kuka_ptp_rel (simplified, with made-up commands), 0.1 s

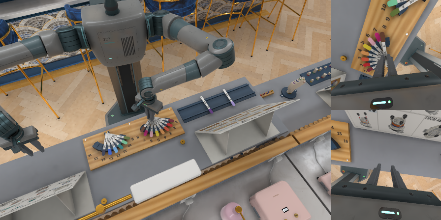R joints 114 71 -113 106 97 -87 25, 532 -482 113, 0 0 -100, 14 -99 0, 38. L joints 107 24 -110 122 97 -72 46, 472 67 69, -1 1 -100, -74 -67 0, 10. Torso joints 764. Base. Camera 1054 -22 1067, -51 15 -85, 27 96 1

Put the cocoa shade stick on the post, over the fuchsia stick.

L: PTP_REL {A1 -0.12, A2 -0.53, A3 0.12, A4 -0.43, A5 0.06, A6 -0.02, A7 0.12}
L: GRIP(0.0)
